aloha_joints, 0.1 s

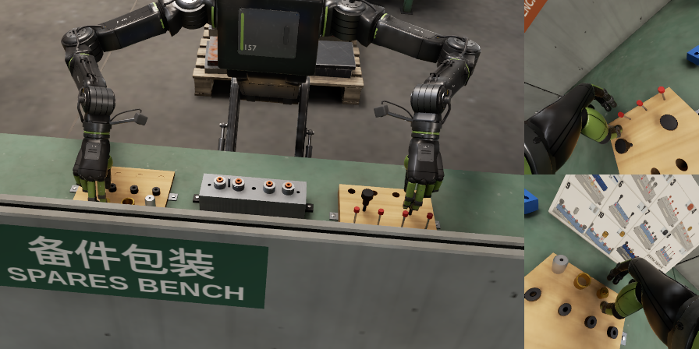R joints 65 62 -63 94 60 -63 32, 565 -351 856, 0 0 -100, 100 1 0, 44, tips 15 18 124, 24 76 126, 6 76 125, -10 40 66, -21 39 60. L joints 88 64 -79 92 71 -67 31, 570 363 939, 0 0 -100, -100 -1 0, 37, tips 15 -21 124, 24 -73 125, 6 -72 125, -10 -40 66, -21 -39 59. Torso joints 333. Base. Camera 1545 74 1869, -73 -3 -68, -8 100 4
[1.533, 1.110, -1.377, 1.602, 1.236, -1.166, 0.539, 0.38, 0.015, -0.021, 0.124, 0.024, -0.073, 0.125, 0.006, -0.072, 0.125, -0.010, -0.040, 0.066, -0.021, -0.039, 0.059, 1.129, 1.078, -1.093, 1.642, 1.039, -1.102, 0.562, 0.45, 0.015, 0.018, 0.124, 0.024, 0.076, 0.126, 0.006, 0.076, 0.125, -0.010, 0.040, 0.066, -0.021, 0.039, 0.060, 0.333, 0.000, 0.000, 0.000]

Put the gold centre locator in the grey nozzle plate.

[1.533, 1.110, -1.377, 1.602, 1.236, -1.166, 0.539, 0.38, 0.015, -0.021, 0.124, 0.023, -0.073, 0.125, 0.006, -0.072, 0.125, -0.010, -0.040, 0.066, -0.021, -0.039, 0.059, 1.111, 1.074, -1.097, 1.634, 1.027, -1.081, 0.564, 0.35, 0.015, 0.022, 0.124, 0.024, 0.070, 0.126, 0.006, 0.072, 0.125, -0.010, 0.040, 0.066, -0.021, 0.039, 0.060, 0.333, 0.000, 0.000, 0.000]
